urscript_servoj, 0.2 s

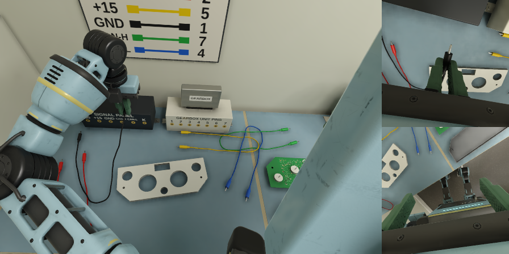R joints 165 2 -76 71 -50 115 -97, 364 28 438, 0 0 -100, 0 -100 0, 110. L joints 130 79 -78 90 92 -111 31, 449 547 186, 1 0 -100, 34 -94 0, 11. Torso joints 352. Base. Camera 118 225 662, 58 18 -79, 36 -93 5
servoj([2.8745, 0.0420, -1.3210, 1.2326, -0.8719, 2.0089, -1.6881]) # right
rq_move(0) # right
servoj([2.2736, 1.3865, -1.3636, 1.5735, 1.6013, -1.9321, 0.5464]) # left
rq_move(230) # left
set_torso([0.352])
set_base([0.000, 0.000, 0.0000])

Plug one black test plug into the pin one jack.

servoj([2.1940, 1.3532, -1.3711, 1.6991, 1.6307, -1.8385, 0.7073]) # left
rq_move(255) # left
